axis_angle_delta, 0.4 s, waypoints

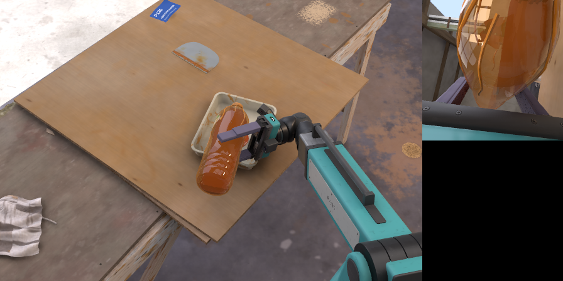R 566 -85 179, 33 93 19, 6 18 -98, 88. Camera 7 641 1343, 40 -49 -77, -76 -65 2

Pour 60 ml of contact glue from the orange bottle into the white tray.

position: 0.0 0.0 0.3; rotation: -0.75 -0.66 0.00 0.3; gripper: 8.5
